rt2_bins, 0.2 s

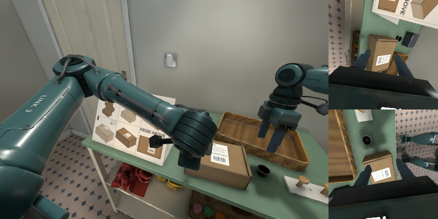R 527 -155 205, -16 0 -99, -98 -8 16, 70. L 407 64 196, 59 5 -80, 80 6 59, 70. Base. Camera 113 34 508, 79 33 -51, 38 -92 0

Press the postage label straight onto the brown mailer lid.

1 128 128 128 128 128 128 92 128 128 128 128 128 128 93 128 128 128
